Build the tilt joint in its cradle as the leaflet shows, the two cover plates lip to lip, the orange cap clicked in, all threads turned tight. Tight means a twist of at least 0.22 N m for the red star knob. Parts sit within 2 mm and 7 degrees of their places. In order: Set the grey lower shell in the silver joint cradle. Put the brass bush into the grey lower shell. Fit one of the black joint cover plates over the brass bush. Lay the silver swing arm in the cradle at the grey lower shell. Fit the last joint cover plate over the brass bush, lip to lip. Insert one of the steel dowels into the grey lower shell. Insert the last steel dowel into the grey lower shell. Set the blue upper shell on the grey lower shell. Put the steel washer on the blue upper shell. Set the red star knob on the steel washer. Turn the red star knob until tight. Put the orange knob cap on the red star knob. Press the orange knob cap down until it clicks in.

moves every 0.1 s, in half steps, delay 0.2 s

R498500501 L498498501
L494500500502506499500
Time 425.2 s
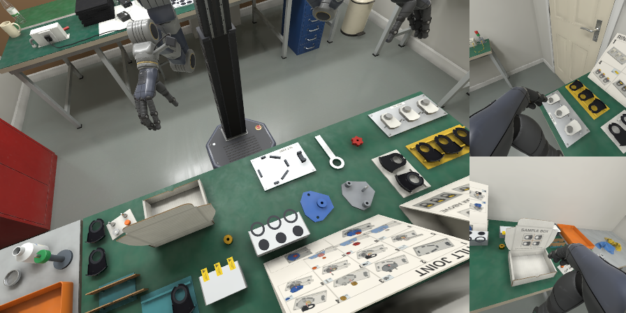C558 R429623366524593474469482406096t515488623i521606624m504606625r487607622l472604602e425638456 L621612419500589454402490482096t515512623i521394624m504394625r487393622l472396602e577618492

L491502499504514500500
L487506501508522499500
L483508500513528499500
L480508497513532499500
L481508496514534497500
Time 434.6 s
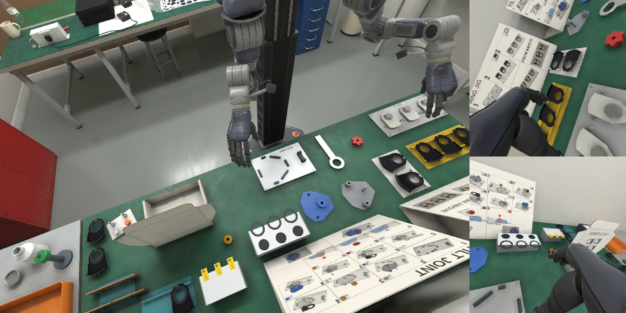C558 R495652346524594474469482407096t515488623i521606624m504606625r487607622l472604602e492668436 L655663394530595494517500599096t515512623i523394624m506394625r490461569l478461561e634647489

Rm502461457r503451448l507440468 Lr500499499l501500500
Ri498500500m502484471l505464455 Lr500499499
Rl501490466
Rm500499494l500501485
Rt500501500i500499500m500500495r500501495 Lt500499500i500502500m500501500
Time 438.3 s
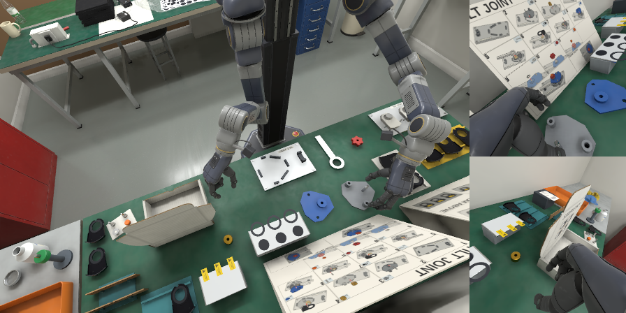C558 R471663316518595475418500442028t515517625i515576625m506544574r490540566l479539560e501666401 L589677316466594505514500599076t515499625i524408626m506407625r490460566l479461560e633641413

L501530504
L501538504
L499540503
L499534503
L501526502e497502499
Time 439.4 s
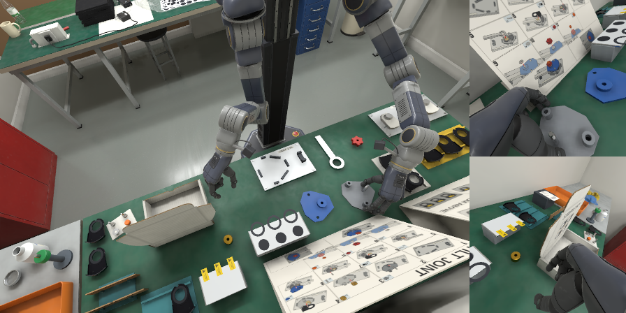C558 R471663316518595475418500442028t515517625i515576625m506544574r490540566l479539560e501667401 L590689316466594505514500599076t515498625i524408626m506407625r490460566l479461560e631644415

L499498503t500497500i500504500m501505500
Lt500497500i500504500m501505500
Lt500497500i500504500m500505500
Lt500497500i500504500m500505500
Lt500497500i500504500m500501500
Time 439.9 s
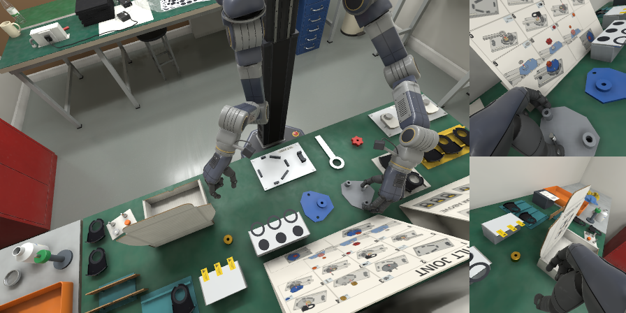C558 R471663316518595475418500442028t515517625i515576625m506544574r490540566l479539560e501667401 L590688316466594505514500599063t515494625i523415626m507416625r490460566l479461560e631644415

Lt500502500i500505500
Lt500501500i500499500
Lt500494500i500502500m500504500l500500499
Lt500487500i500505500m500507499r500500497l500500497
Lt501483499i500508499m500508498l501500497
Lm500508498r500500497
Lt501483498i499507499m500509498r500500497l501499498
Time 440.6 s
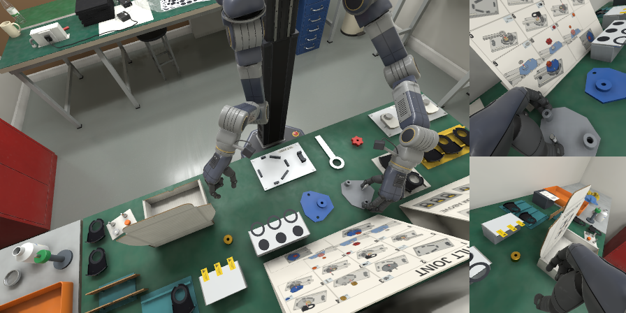C558 R471663316518595475418500442028t515517625i515576625m506544574r490540566l479539560e501667401 L590688316466594505514500599058t515492625i524419626m506418625r490460564l478461558e631644415

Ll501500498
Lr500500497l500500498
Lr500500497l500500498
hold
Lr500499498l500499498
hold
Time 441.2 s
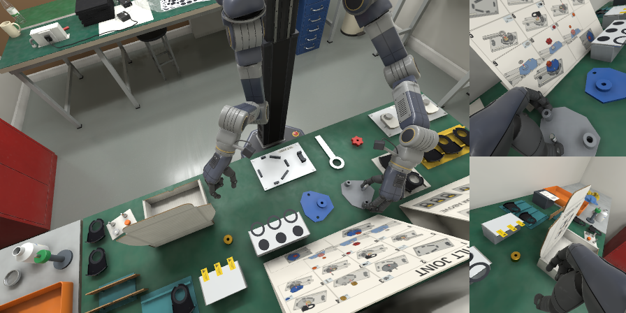C558 R471663316518595475418500442028t515517625i515576625m506544574r490540566l479539560e501667401 L590689316466594505514500599057t515491624i524420625m506418625r490460559l479460554e631644415

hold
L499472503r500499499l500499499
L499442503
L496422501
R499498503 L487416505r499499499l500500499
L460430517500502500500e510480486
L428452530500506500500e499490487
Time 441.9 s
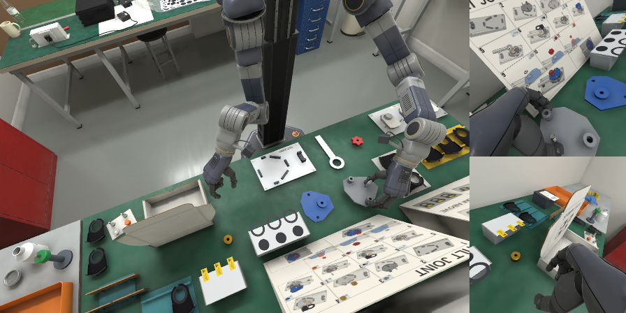C558 R471663316518595475418500442028t515517625i515576625m506544574r490540566l479539560e501667401 L589678316466594505514500599057t515491624i524420625m506418625r490459557l478458552e633641414

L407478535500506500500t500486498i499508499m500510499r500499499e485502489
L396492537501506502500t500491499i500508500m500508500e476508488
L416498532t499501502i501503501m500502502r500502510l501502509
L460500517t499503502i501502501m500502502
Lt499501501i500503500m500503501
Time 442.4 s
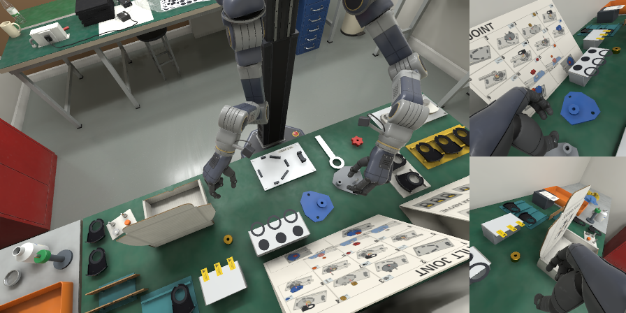C558 R471663316518595475418500442028t515517625i515576625m506544574r490540566l479539560e501667401 L570667323466594506518500598025t516471622i523431624m506432623r490457556l478459551e632640411

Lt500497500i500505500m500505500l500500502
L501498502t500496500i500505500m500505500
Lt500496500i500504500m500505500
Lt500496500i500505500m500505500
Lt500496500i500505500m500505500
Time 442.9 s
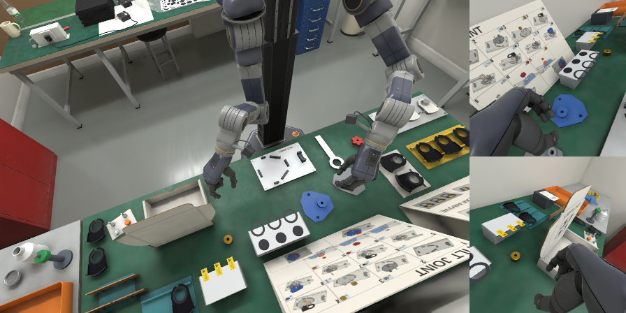C558 R471663316518595475418500442028t515517625i515576625m506544574r490540566l479539560e501667401 L564668325466594506518500598020t515471624i524436625m506437625r490460566l478461560e630640410

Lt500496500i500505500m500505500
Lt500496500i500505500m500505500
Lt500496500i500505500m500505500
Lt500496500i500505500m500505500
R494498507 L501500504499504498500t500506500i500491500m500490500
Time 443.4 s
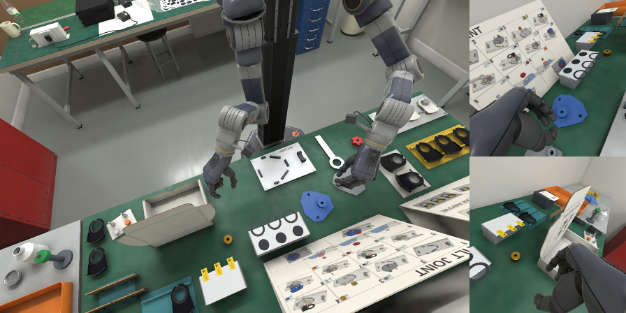C558 R471663316518595475418500442028t515517625i515576625m506544574r490540566l479539560e501667401 L564667325466594506518500598006t515465624i524444625m506445625r490460566l478461560e630640410

R479498519 L503500503499512498500t499516500i500484500m500481500
R466496530 L508502503499520498500t500524500i501475500m500478500
R460496536 L510504505499530496500t500526500i500475500m500479500
R460496536500498500500 L510504505498536494500t500521500i500477500m500478500
R462496534 L510504505498538494500
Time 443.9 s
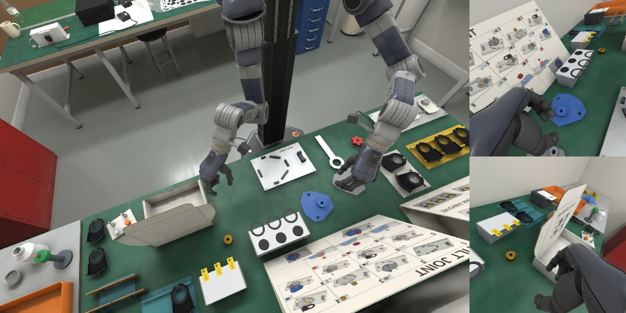C558 R467662319518595475418500442028t515517625i515576625m506544574r490540566l479539560e500667402 L565668325468594509526500596032t515478624i524430626m506430626r490460566l478461560e631640410

R471498526 L510506505496538495500
R486498514 L510506505496538495500
L510504505496538495500
R501498502 L511504507497538497500
L511506507497538497500
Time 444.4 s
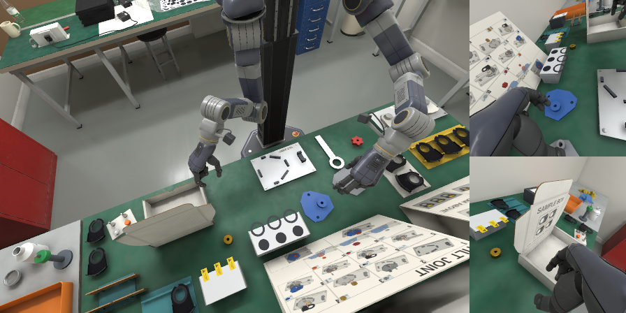C558 R459662326518595475419500441028t515517625i515576625m506544574r490540566l479539560e498668404 L568670326477596516558500581075t515499624i524408626m507408626r490460566l478461560e630636406

L510506505496538495500
L510504505494538496500e491476478
L511504507495538498500
L513506506495536498500
L511506507495536498500
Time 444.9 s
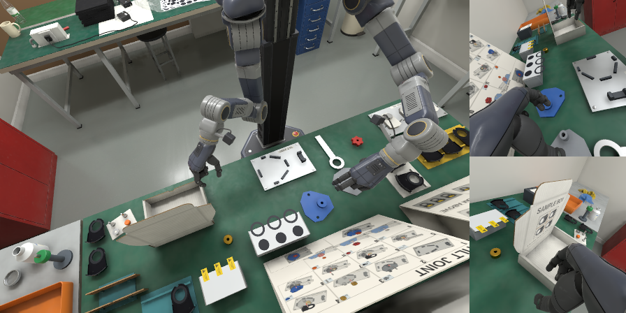C558 R459662326518595475419500442028t515517625i515576625m506544574r490540566l479539560e498668404 L571671327486597519581500558076t515499624i524408626m507408626r490460566l478461560e628632401

L511506507495538498500
L511504507495538498500
L511504507493538498500
L511506507493538498500
L509510507496534500500
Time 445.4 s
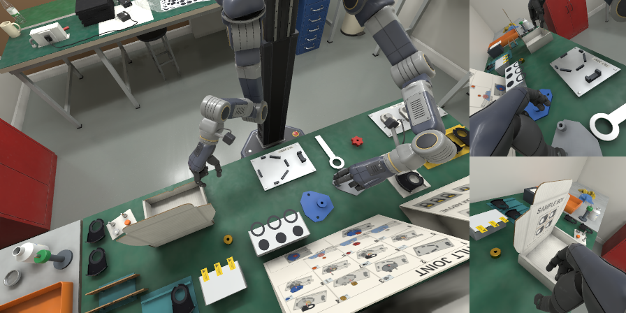C558 R459662326518595475419500442028t515517625i515576625m506544574r490540566l479539560e498668404 L575673328496598518597500523076t515499624i524408626m507408626r490460566l478461560e623627396

L509514507496524500500
L507514506498516501500
L504508505500508500500
hold
hold
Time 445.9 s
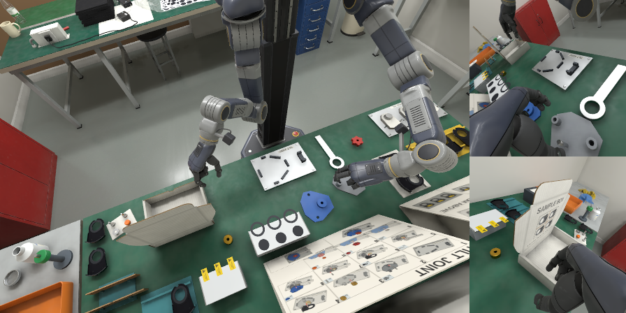C558 R459662326518595475419500442028t515517625i515576625m506544574r490540566l479539560e498668404 L577677329500599514600500496076t515499624i524408626m507408626r490460566l478461560e618624392

L501514502
L499532503
L500540504
L500540504
L501534504497500499500
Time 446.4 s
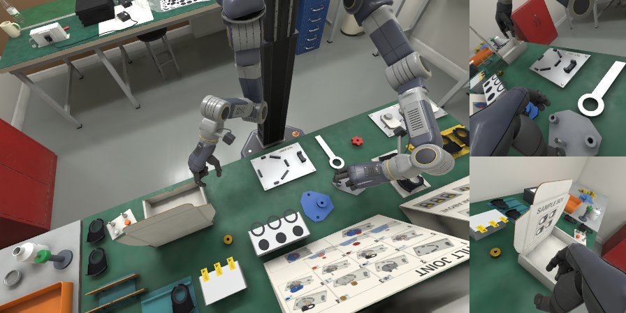C558 R459662326518595475419500442028t515517625i515576625m506544574r490540566l479539560e498668404 L577680329500599514600500495076t515499624i524408626m506408626r490460566l478461560e617624392

L501524502
L501512504
hold
hold
hold
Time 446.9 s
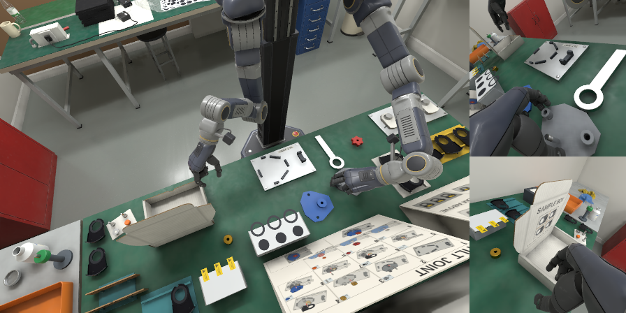C558 R459662326518595475419500441028t515517625i515576625m506544574r490540566l479539560e498668404 L577689329501599513600500495076t515499624i524408626m507408626r490460566l478461560e614627392

Lt500495500i499503500m500505500
hold
Lt500495500i500503500m500505500
Lt500496500i500503500m500505500
Lt500496500i500503500m500505500
Lt500496500i500503500m500505500
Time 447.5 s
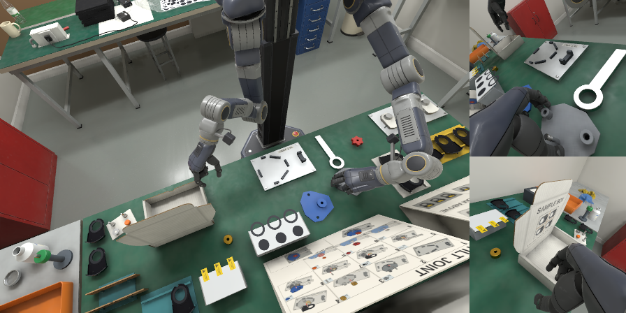C558 R459662326518595475419500441028t515517625i515576625m506544574r490540566l479539560e498668404 L577689329501599513600500495067t515494624i523410626m506413626r490460566l478461560e614627392

Lt500501500i500503500m500500499
Li500503500
Li500503500
Li500504500
Li500504500
Li500504500
Lt500499500i500499500
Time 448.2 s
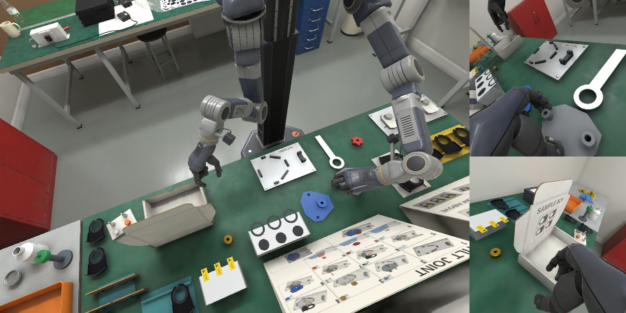C558 R459662326518595475419500441028t515517625i515576625m506544574r490540566l479539560e498668404 L577688329501599513600500495061t515493624i524418626m506416625r490460566l478461560e614627392

Lt500492500i500501499m500503500r500500499l501500499
Lt501486499i500505499m500506499r500500497l501500497
L499500503t501484499i499507499m500508499
Lr500500497l501500497
Lt500484499i499509500m500511499r500500497
Ll500500498
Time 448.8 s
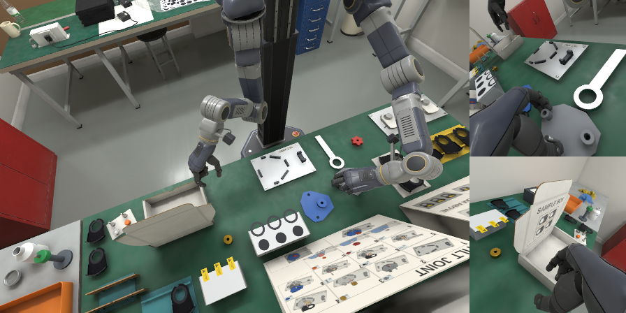C558 R459662326518595475419500441028t515517625i515576625m506544574r490540566l479539560e498668404 L577689329501599513600500495057t515490624i524419625m506416625r490460563l479461557e614627392

Li499508499m500510499r500500497l500500498
Ll500500498
L501486504t501483498r500499497l500499498
L501462504
L501436502e523478498
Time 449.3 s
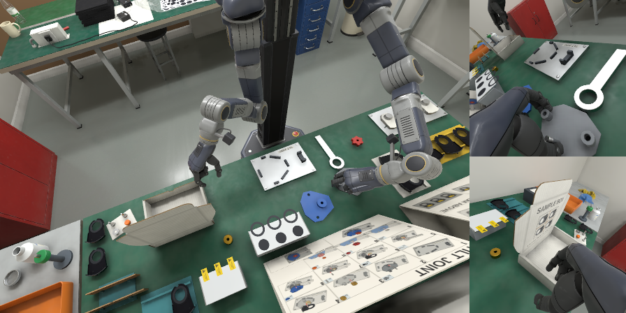C558 R459662326518595475419500442028t515517625i515576625m506544574r490540566l479539560e498668404 L577689329501599513600500495056t515491625i524421625m506417625r490460559l479461554e614627392

L499420503r500499498l500499498
L488422507500490500500
L466438511500478500500
L450460515501470502500r500498499
L444480517501466502500
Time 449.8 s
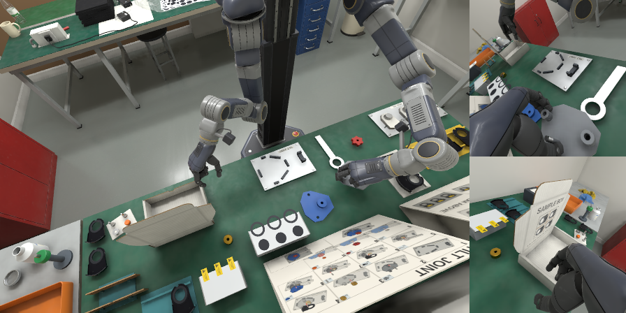C558 R459662326518595475419500441028t515517625i515576625m506544574r490540566l479539560e498668404 L576673329501599513600500498056t515491624i524421625m506417625r490459556l478459551e620623393

L444494515500464500500
L442500516500462500500e508522516
L442500516501462502500
L444498517501464502500
L444498517500464500500
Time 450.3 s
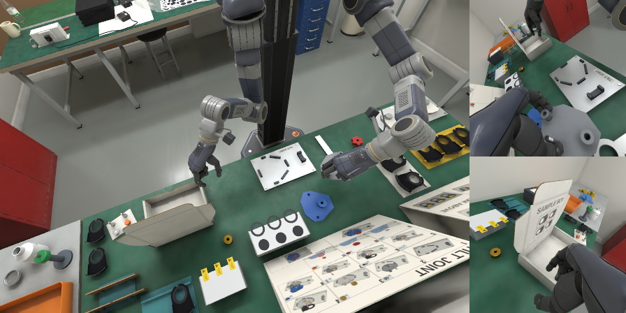C558 R459662326518595475419500441028t515517625i515576625m506544574r490540566l479539560e498668404 L563668332497599513597500526056t515491624i524421625m506417625r490457555l478459551e624630398

L442498516500464500500
L442498516500464500500
L442498516500464500500
L442498518501464502500
L444498517501462502500e477502490
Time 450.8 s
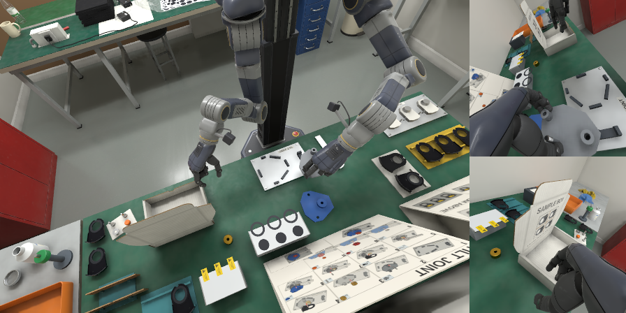C558 R459662326518595475419500441028t515517625i515576625m506544574r490540566l479539560e498668404 L547668336493599511582500557056t515490624i524421625m506417625r490457555l478459551e623634400

L442498516500462500500
L442498516500464500500
L442500518500464500500
L444502517500462500500
L448514515500466500500
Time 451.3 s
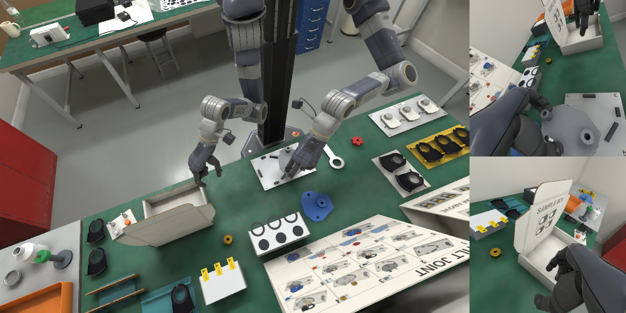C558 R459662326518595475419500442028t515517625i515576625m506544574r490540566l479539560e498668404 L529668340489599508555500583056t515490624i524421625m506417625r490457555l478459551e615635397

L456536513500472500500t500483499m501510498
L469548509500480500500
L488548507e486514509
L500536504e498508507
hold
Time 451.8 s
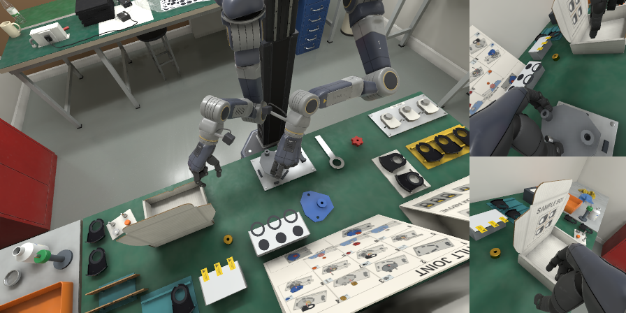C558 R459662326518595475419500442028t515517625i515576625m506544574r490540566l479539560e498668404 L516675343488599504530499595056t515491624i524421625m506417625r490457555l478459551e602638396

L501502502
hold
hold
L501500504501498502500
L501502504
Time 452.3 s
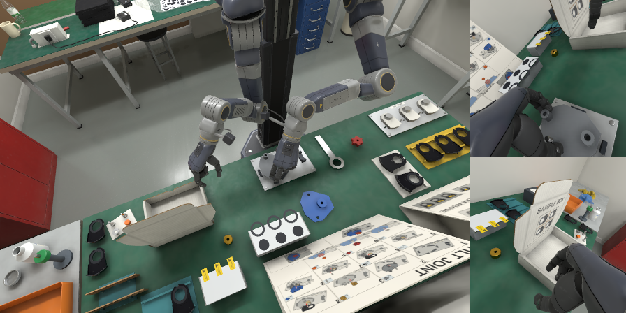C558 R459662326518595475419500441028t515517625i515576625m506544574r490540566l479539560e498668404 L515680343487599504529500596056t515491625i524421625m506417625r490457555l478459551e602639397

L501506504
L501512502
L501514502
L501514502
L503516503
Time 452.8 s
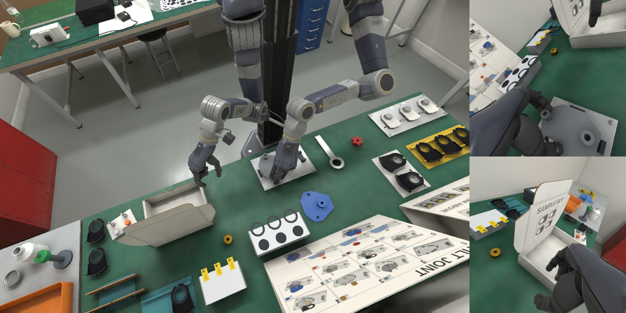C558 R459662326518595475419500441028t515517625i515576625m506544574r490540566l479539560e498668404 L515681343487599505528499596056t515491625i524421625m506417625r490457555l478459551e602640397

L503516503
L501510502
hold
hold
hold
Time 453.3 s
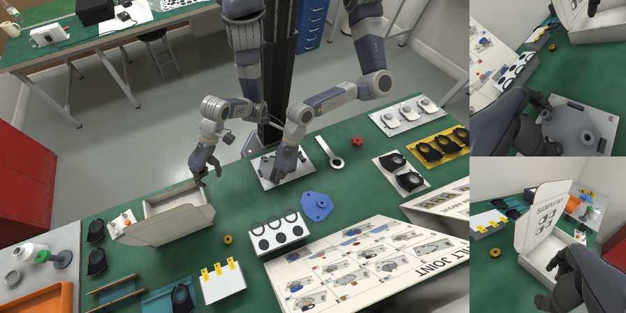C558 R459662326518595475419500441028t515517625i515576625m506544574r490540566l479539560e498668404 L515686343487599505528499596056t515491625i524422625m506417625r490457555l478459551e602642399

Lt500491500i499503500m500505499
Lt500499500i500500501m500501500
Lt500501500i500498500m500499500
Lt500502500i500497500m500497500
Lt500503500i500496499m500496500
Lt500507500i500490500m500493500r500501502l500501501
Lt500505500m500492500r500504503l501502505
Lt500502500m500493500r500501505l500501504
Lt500499500r500501504l500501503
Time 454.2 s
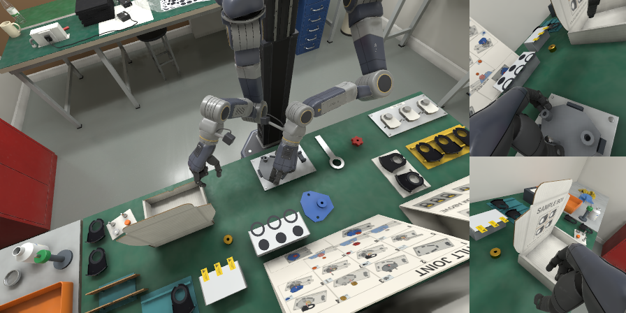C558 R459662326518595475419500441028t515517625i515576625m506544574r490540566l479539560e498668404 L515686343487599504528499596064t515495625i524417625m506414625r490457556l478459551e602642399

Lm500501500r499499505l500500502
Lm500503500
Lr500500503l501500502
hold
Lm500502501r500500502l501500502
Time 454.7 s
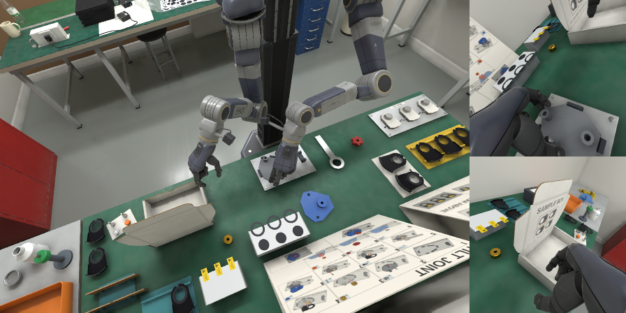C558 R459662326518595475419500441028t515517625i515576625m506544574r490540566l479539560e498668404 L515686343487599505528499596074t515497625i524409625m506407625r490459563l478461556e602642399

Lr500501501
L501486504t500509500i499490500m501491501r500501501l500500502
L501460504t500514499i499488500m501483500
L511438500499502498500m500486499e510474481
L525426499499506498500i500495499m500495499
R507500495500504500500 L550436496499510498500
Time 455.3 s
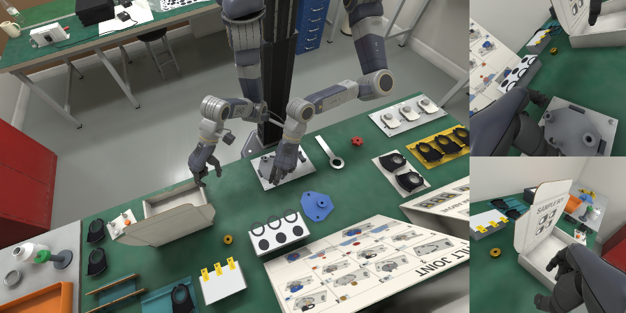C558 R459662326518595475419500441028t515517625i515576625m506544574r490540566l479539560e498668404 L515682343487599504528500596091t515506625i524400626m507399626r490460566l479461560e602641398

R520500484500514500500 L581462493499516498500m500501500
R532504473500524500500 L602484491499522498500e581500527
R543506460500532500500 L610494490497524497500e584500535
R547508454500536500500 L609498489497522497500
R546508453500536500500 L607500489499522496500
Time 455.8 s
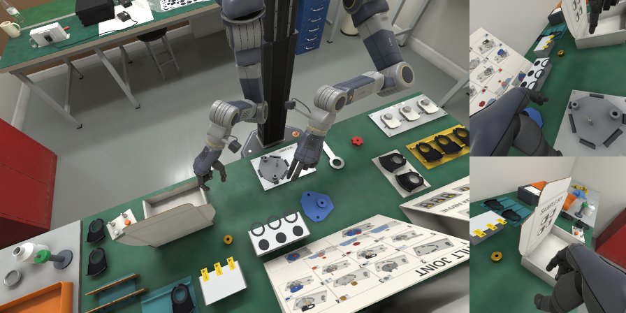C558 R462663323516595473414500450028t515517625i515576625m506544574r490540566l479539560e499667403 L532669341489599505540500592096t515511623i524395625m507394625r490460566l479461560e616637399

R546508453498536501500 L608498491499524496500
R548508452498538501500 L608498491497524497500
R548508452500538500500 L610500490497524497500e550490537
R548508452500538500500 L609500489497524497500e544486532
R544506453498536501500 L609498489497524497500e537486529
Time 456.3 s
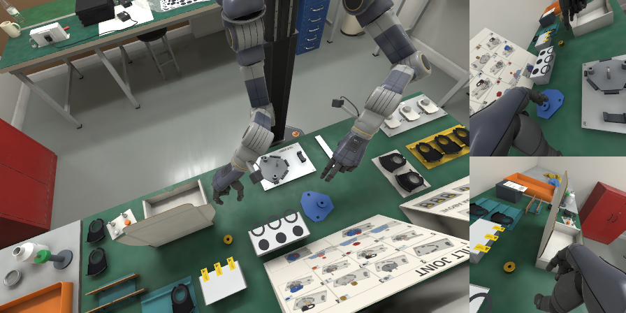C558 R475665309506595469402500482028t515517625i515576625m506544574r490540566l479539560e506663393 L562669338493600504559501581096t515511623i524395625m507394625r490460566l479461560e634638411

R537506452498536501500 L608498491497522497500e530488523
R518508451500538500500 L608498491497522497500e525486516
R492506450500538500500 L607500489497524497500e520484507
R460508451499534498500 L607498489497524497500e515480501
R431512453499532498500 L605498490497524497500e513476495
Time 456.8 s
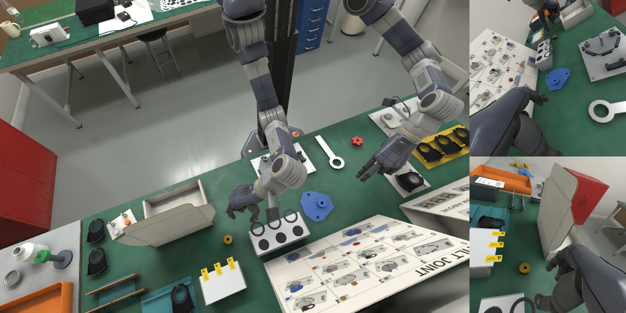C558 R484668295494595469402499518028t515517625i515576625m506544574r490540566l479539560e514653377 L592669335496600502575502567096t515511623i524395625m507394625r490460566l479461560e644635419

R431526464500524500500 L603500491495524498500e510472488
R454550481500514500500 L603506491495522498500e506470481
R478560493 L591520493497520499500
R494556500498502501500 L569540495497516499500
R499538503 L542552497497510499500
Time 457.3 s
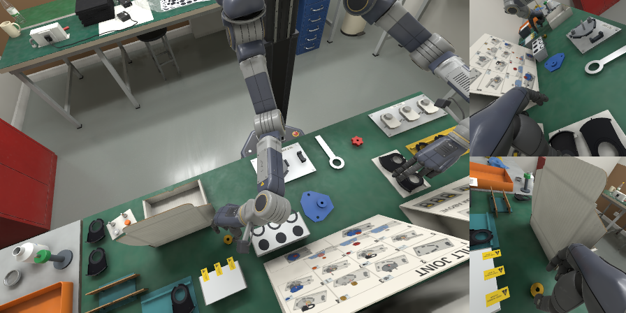C558 R470676284487595472410500543028t515517625i515576625m506544574r490540566l479539560e510642364 L624670331497600499588503547096t515511623i524395625m507394625r490460566l479461560e648628418

R501516504 L517552500
L503538503
hold
R499498503 L499502503
hold
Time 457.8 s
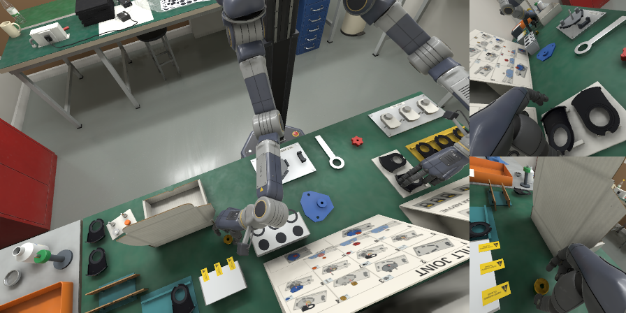C558 R470683284486595472410500543028t515517625i515576625m506544574r490540566l479539560e509643365 L632681330497600498591503541096t515511623i524395625m507394625r490460566l479461560e645628414

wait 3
L496498501
hold
L497498503
hold
hold
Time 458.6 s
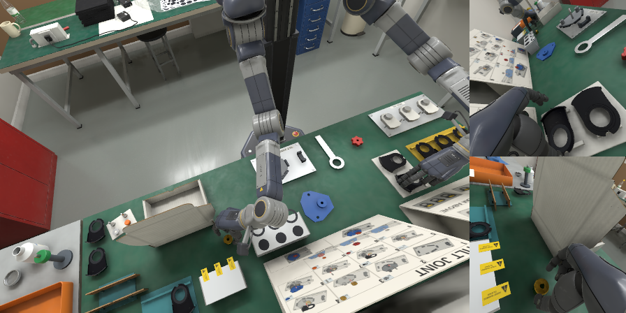C558 R470683284486595472410500543028t515517625i515576625m506544574r490540566l479539560e509643365 L631682330497600498591503542096t515511623i524395625m507394625r490460566l479461560e644629414

R501514502
R501530502499500498500
R501532504
R500524504
R499514503
R499504503
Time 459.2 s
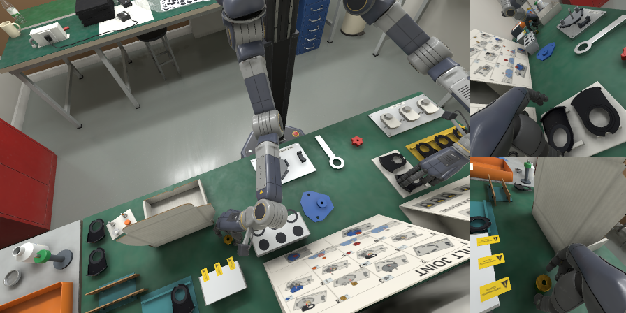C558 R470688284487595471410500543028t515517625i515576625m506544574r490540566l479539560e508644365 L631682330497600498591503542096t515511623i524395625m507394625r490460566l479461560e644629414

hold
hold
Rt500505500i500496500
Rt500506500
Rt500506500i500496501
Rt500505500i500496501
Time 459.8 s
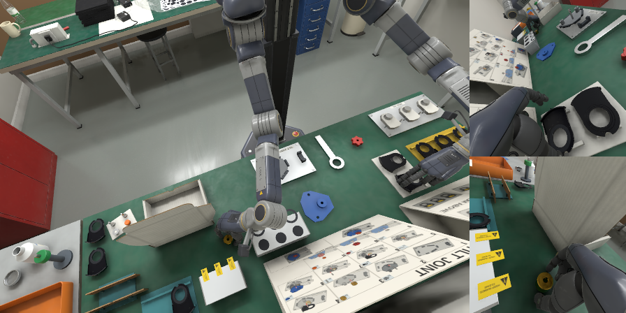C558 R470690284487595471410500543026t515518625i515576625m506544574r490540566l479539560e508644365 L631682330497600498591503542096t515511623i524395625m507394625r490460566l479461560e644629414

Rt500504500i500495500
Rt500504500i500493500
Rt499499500i500493500
Rt500503499i501495499
Rt501510497i502491497m500500498r500501498l500500498
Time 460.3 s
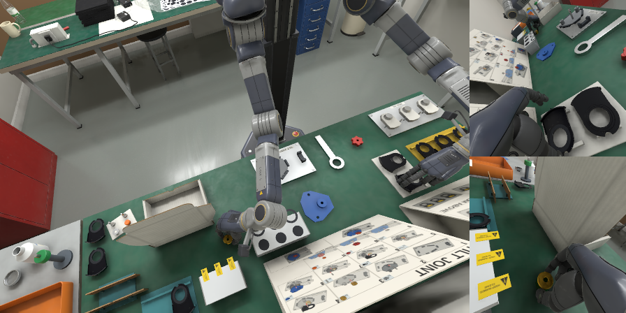C558 R470690284487595471410500543016t515526625i515569626m506544574r490540566l479539560e508644365 L631682330497600498591503542096t515511623i524395625m507394625r490460566l479461560e644629414

Rt502517496i502488496m500500497r500500497l501500497
Rt501516496i501487496m500500497r500500497
Ri501486496m500500497r500500497l501501497
Rm500500497r500500497
Rm500500497r500500497l500500498
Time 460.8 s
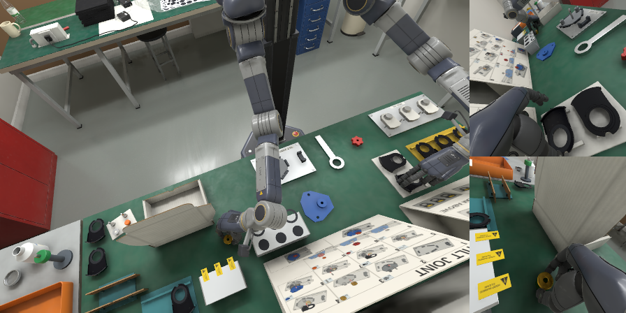C558 R470690284487595471410500543014t515526624i515567625m507544571r490540563l479539557e508644365 L631682330497600498591503542096t515511623i524395625m507394625r490460566l479461560e644629414

Rm500500497r500500497l500500498
R499494503
R499470503m500500497r500501497l500501498
R501444502
R501424502m500500497l500501498
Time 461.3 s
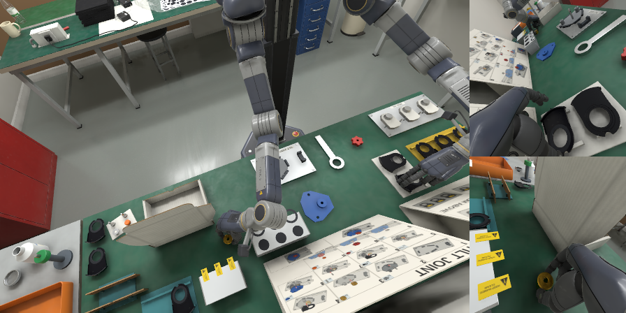C558 R470689284487595471410500543014t515526624i515567625m507544567r490540559l479540553e508644365 L631682330497600498591503542096t515511623i524395625m507394625r490460566l479461560e644629414

R504416505500496500500m500501498r499501499l500501499
R517428517500484500500
R532450528500474500500
R543476535500466500500r500502499
R546492536500462500500
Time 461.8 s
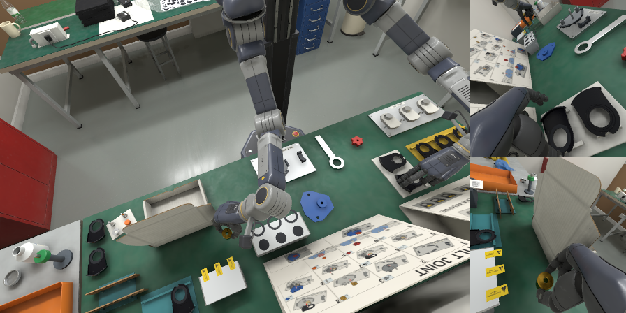C558 R473671286489595470406501535014t515526624i515567625m507545563r490542556l478541551e510644366 L631682330497600498591503542096t515511623i524395625m507394625r490460566l479461560e644629414

R543498535500462500500
R538498533500464500500
R534500532500462500500
R529500532500462500500
R522498530500462500500
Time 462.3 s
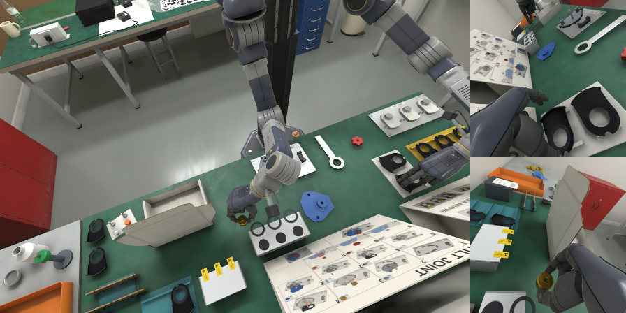C558 R485669295500595468400500501014t515526624i515567625m507545563r490543556l478541551e512655380 L631682330497600498591503542096t515511623i524395625m507394625r490460566l479461560e644629414

R518498530500462500500
R515500528500464500500
R513500527500464500500
R510498526500462500500
R508498527502462499500
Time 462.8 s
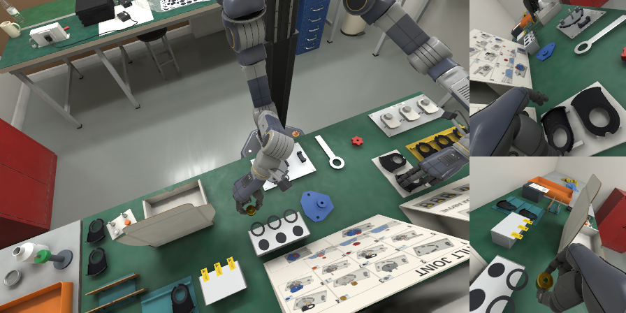C558 R491669302510595470405500469014t515526624i515567625m507545563r490543556l478541551e509663392 L631682330497600498591503542096t515511623i524395625m507394625r490460566l479461560e644629414

R510498526502462499500
R511498528499462498500
R513498527499462498500
R512500525500464500500
R510500526500464500500
